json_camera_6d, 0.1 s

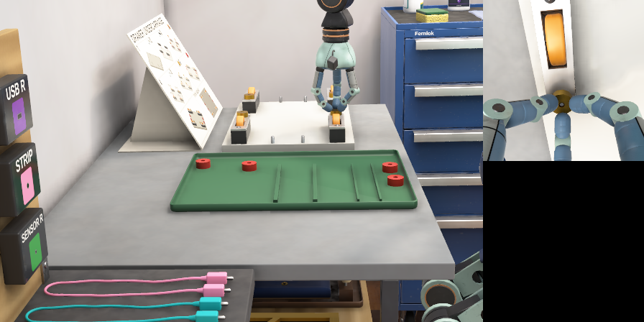R 215 -126 1846, 3 96 28, -76 -17 63, 14, tips 0 -15 143, 12 9 144, -13 6 144. Base. Camera 1238, -4 -96 -28
{"arm": {"position": [0.215, -0.126, 1.846], "rotation": [-0.652, 0.231, -0.723, -0.758, -0.165, 0.631], "gripper": 0.014, "thumb": [0.000, -0.015, 0.143], "index": [0.012, 0.009, 0.144], "middle": [-0.013, 0.006, 0.144]}, "base": [0.000, 0.000, 0.000]}

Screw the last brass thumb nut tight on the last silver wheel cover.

{"arm": {"position": [0.215, -0.126, 1.846], "rotation": [-0.652, 0.231, -0.722, -0.758, -0.166, 0.631], "gripper": 0.025, "thumb": [0.000, -0.022, 0.147], "index": [0.019, 0.011, 0.146], "middle": [-0.019, 0.011, 0.146]}, "base": [0.000, 0.000, 0.000]}
